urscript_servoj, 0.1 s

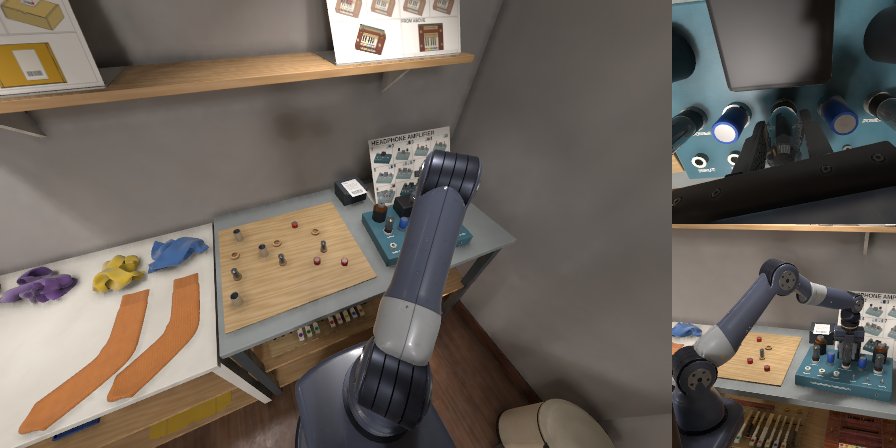R joints 44 57 53 0 70 -51, 489 -414 955, 0 0 -100, 13 -99 0, 38. Torso joints 539. Base. Camera 16 122 1566, 65 -26 -72, -37 -93 0
servoj([0.7661, 0.9900, 0.9191, -0.0018, 1.2297, -0.8965])
rq_move(167)
set_torso([0.539])
set_base([0.000, 0.000, 0.0000])

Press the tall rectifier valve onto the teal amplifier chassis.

servoj([0.7657, 0.9920, 0.9188, -0.0032, 1.2274, -0.8956])
rq_move(190)
set_base([0.000, 0.000, 0.0001])
